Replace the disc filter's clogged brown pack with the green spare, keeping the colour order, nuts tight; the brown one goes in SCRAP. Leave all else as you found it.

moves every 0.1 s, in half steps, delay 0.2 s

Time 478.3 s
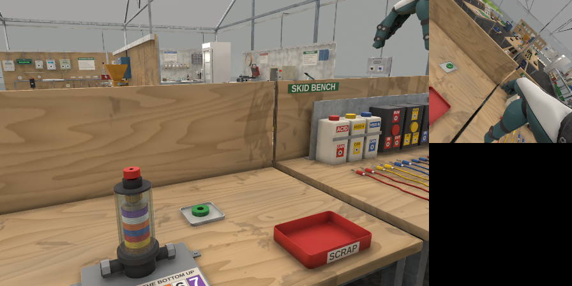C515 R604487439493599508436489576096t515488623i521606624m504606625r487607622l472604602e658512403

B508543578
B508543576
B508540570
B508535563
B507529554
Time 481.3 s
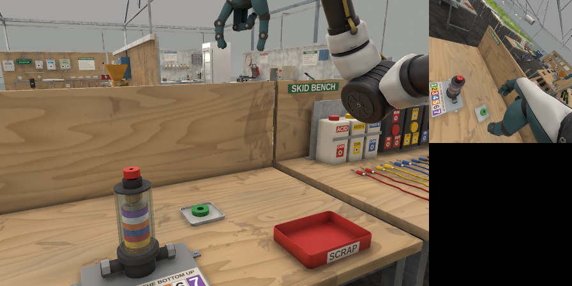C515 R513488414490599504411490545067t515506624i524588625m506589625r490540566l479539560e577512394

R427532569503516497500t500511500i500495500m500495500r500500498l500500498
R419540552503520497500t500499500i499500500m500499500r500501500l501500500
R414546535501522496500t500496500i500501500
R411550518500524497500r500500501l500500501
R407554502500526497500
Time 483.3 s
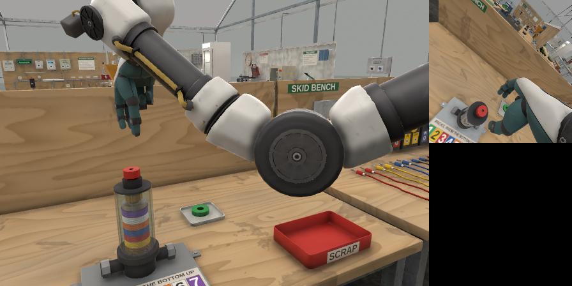C515 R458527392500600500454500589062t515508624i524585625m506586625r490540566l478539560e524525335

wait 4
R501494496
R503494494
hold
R501496496
hold
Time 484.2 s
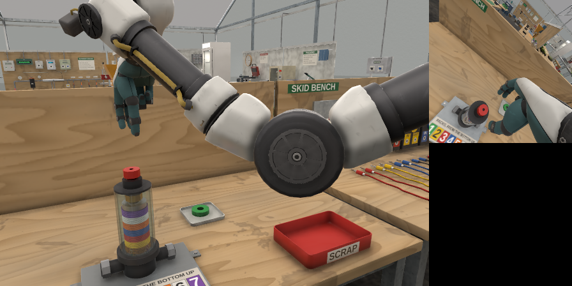C515 R458527392500600500454500589062t515508624i524585625m506586625r490540566l478539560e524525335

hold
R503496494 B501499500
R509496489 B504498500
R513498485 B508496500
R511498483 B510495500
R510498484 B510495500
R510496484 B508496500
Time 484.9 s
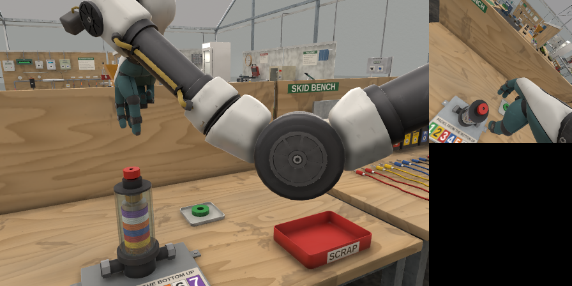C515 R459526391500600500454500589062t515508624i524585625m506586625r490540566l479539560e523526336

R509496486
hold
hold
hold
hold
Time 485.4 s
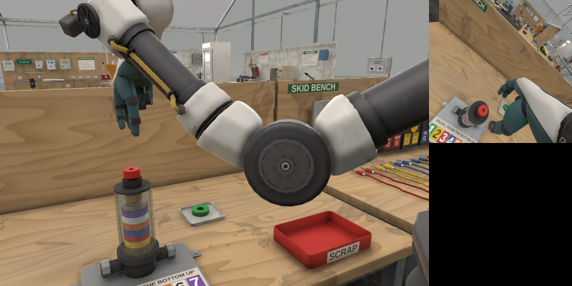C515 R458527392500600500454500589062t515508624i524585625m506586625r490540566l478539560e522527335

hold
hold
hold
hold
hold
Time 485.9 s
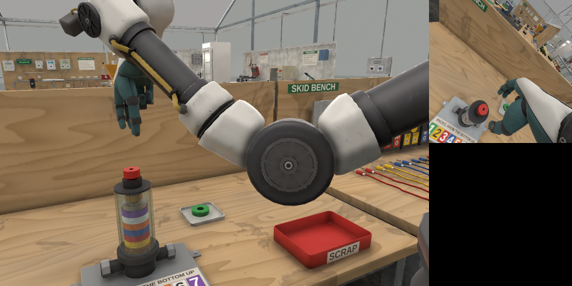C515 R458527392501600500454500589062t515508624i524585625m506586625r490540566l479539560e522527336

hold
R500506497500504500500t500505500i500495500m500495500
R499518499500508500500
R497534500500516500500t500505500i500495500m500495500
R496544499500522500500t500503500i500498500m500498500
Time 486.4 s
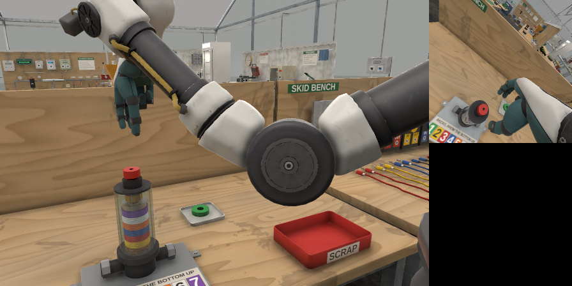C515 R458528392501600500456500590057t515510624i524582625m506583625r490540566l479539560e522528335

R496550499500524500500t501514498i499493499m500493498r500500498l500500498
R494550500501522501500t500504500i500497500m500497500r500500499l501500500
R497546500501516501500t500498500i500501500m500501500r499500500
R499542499500508500500m500503501r500500501l500500501
R500536497500504500500
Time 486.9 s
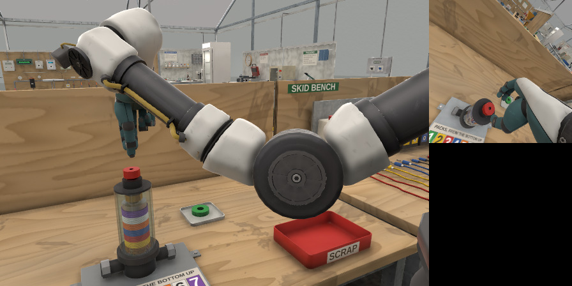C515 R457539393500600500472500596040t516521624i523575625m506576624r490540565l479539559e524531334

R500530497t500503500i500496500m500496500
R501522496t500510499m500496499r500500499l500500499
R501516496t500504500m500496500r499500500l501500500
R500508497t500510498i500495499m500495499r500500499l501500499
R501500499t500497500i500500501m500499500r500500501l500500501
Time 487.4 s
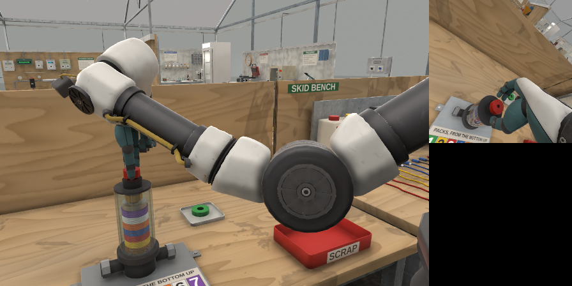C515 R457550393500600500476500597039t515521624i524575625m506575625r490540566l478539559e526534332

R501496499t500497501i500501501
Ri500496500m500496501
Ri500486500m500489501
Rm500489500
Rt500505499i500499499m500500499l501500499
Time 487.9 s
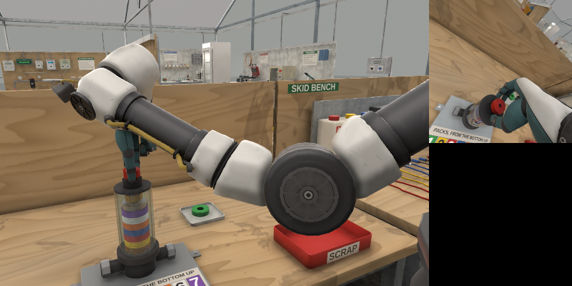C515 R457551393500600500476500597038t515520624i524573626m506573625r490540566l478539560e526535332

Rt501517497i499496497m500497497r500501498l501500498
Rt502528492i498490495m500491495r500500497l501500497
Rt502525492i498488496r500500497
Rt502523493i498486496m500488495r500500497l501500497
Rr500500497
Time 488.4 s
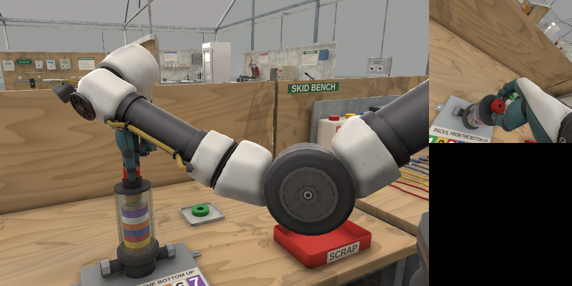C515 R457551393500600500476500597025t515526624i524567625m506567625r490540565l479539558e526535332

Rr500500497l500500498
Rm499488496r500500497l500500498
R501494496500498500500
R501494496500486500500r500501497l500501498
R500496497500470500500
